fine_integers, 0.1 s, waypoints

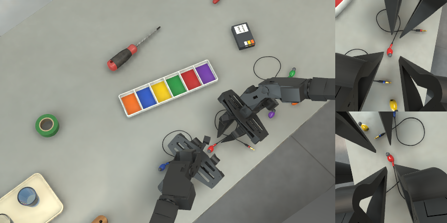R 435 -84 48, 1 55 -83, 100 5 5, 15. L 423 -24 48, 22 -52 -82, -97 -21 -12, 30. Camera 131 233 1240, 34 -18 -92, -54 -84 -4
43516,-8350,4783,-18413,-19574,-6032,1500,42344,-2382,4784,21219,-17692,7570,3000

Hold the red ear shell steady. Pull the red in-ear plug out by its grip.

43821,-7864,3114,-18580,-19440,-6050,1500,42944,-3399,2667,21789,-17127,7764,3000
